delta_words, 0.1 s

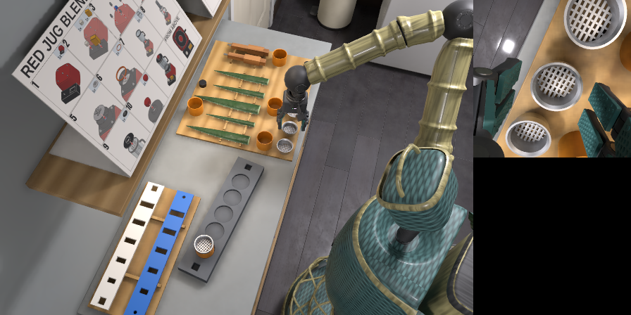R 193 1295 931, 2 100 -1, -99 2 11, 70. Base. Camera 2223, 0 86 52, 100 0 0

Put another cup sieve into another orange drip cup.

R right 1 down 2 away 2 tipaway 0 B500500500
